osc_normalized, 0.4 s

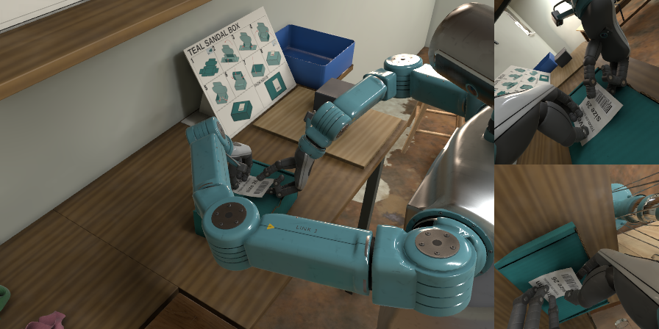R 491 -3 106, 77 53 -36, -45 4 -89, 9, tips 15 31 125, 15 66 127, 6 44 74. L 556 15 94, 0 -1 -100, -12 99 -1, 20, tips 16 -30 123, 21 -64 125, 4 -66 124. Base. Camera 24 723 853, 45 -63 -62, -82 -58 -1

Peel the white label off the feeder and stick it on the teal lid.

[-0.021, -0.001, -0.001, 0.000, 0.000, 0.000, 0.86, 0.000, 0.000, 0.000, 0.002, -0.014, -0.006, 0.000, 0.000, 0.000, 0.000, 0.000, 0.000, 0.000, 0.000, 0.000, 0.49, 0.000, 0.000, 0.000, 0.000, 0.000, 0.000, 0.000, 0.000, 0.000, 0.000, 0.000, 0.000]
